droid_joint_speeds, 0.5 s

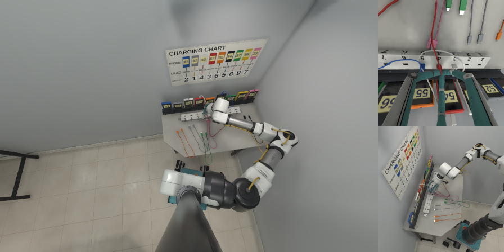R joints 72 41 -91 121 56 -68 -1, 555 -19 90, 29 28 -92, 4 95 30, 0, tips 0 -4 201, 3 4 200, -5 5 200. Torso joints 431. Base. Camera 37 4 1080, 35 8 -93, 20 -98 0

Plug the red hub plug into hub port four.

[0.02, -0.01, 0.00, -0.05, 0.10, 0.04, -0.16, 0.90, 0.000, 0.000, 0.000, 0.000, 0.000, 0.000, 0.000, 0.000, 0.000, 0.000, 0.000, 0.000, 0.000]
